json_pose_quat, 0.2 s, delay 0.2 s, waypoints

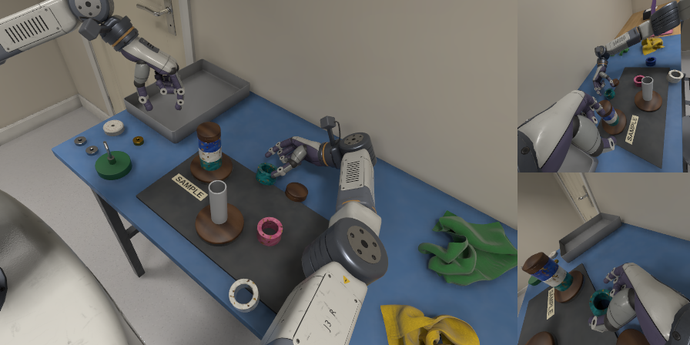R 621 99 58, -68 50 -53, 67 72 -18, 48, tips 15 4 124, 15 90 126, 6 44 74, -10 40 66, -22 39 59. L 460 295 232, -17 -17 -97, -71 70 0, 30, tips 15 -16 124, 15 -78 125, 6 -44 74, -10 -40 66, -21 -39 59. Camera 119 -219 675, 54 39 -74, 63 -78 5
{"right": {"position": [0.621, 0.099, 0.058], "rotation": [0.475, -0.359, -0.797, -0.102], "gripper": 0.048, "thumb": [0.015, 0.004, 0.124], "index": [0.015, 0.090, 0.126], "middle": [0.006, 0.044, 0.074], "ring": [-0.010, 0.040, 0.066], "little": [-0.022, 0.039, 0.059]}, "left": {"position": [0.460, 0.295, 0.232], "rotation": [0.112, 0.382, -0.916, 0.048], "gripper": 0.030, "thumb": [0.015, -0.016, 0.124], "index": [0.015, -0.078, 0.125], "middle": [0.006, -0.044, 0.074], "ring": [-0.010, -0.040, 0.066], "little": [-0.021, -0.039, 0.059]}}

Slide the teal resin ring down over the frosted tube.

{"right": {"position": [0.614, 0.098, 0.034], "rotation": [0.473, -0.361, -0.798, -0.100], "thumb": [0.015, 0.004, 0.125], "little": [-0.022, 0.039, 0.060]}, "left": {"position": [0.460, 0.295, 0.231], "rotation": [0.114, 0.379, -0.917, 0.047], "gripper": 0.031, "ring": [-0.010, -0.040, 0.065]}}
